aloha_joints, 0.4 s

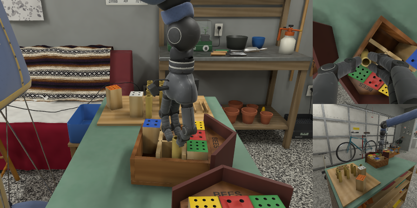R joints 123 44 -132 100 -69 20 28, 782 -370 983, -2 1 -100, -39 92 1, 14, tips 0 -19 176, 15 16 177, -15 19 178. Torso joints 662. Base. Camera 719 -958 1319, 1 92 -38, 100 -1 0
[2.140, 0.761, -2.301, 1.744, -1.200, 0.356, 0.491, 0.09, 0.000, -0.019, 0.176, 0.015, 0.016, 0.177, -0.015, 0.019, 0.178, 0.662, 0.000, 0.000, 0.000]

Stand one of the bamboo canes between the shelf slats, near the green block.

[2.081, 0.784, -2.243, 1.742, -1.224, 0.310, 0.484, 0.00, 0.000, -0.008, 0.171, 0.015, 0.010, 0.175, -0.015, 0.006, 0.173, 0.662, 0.000, 0.000, 0.000]
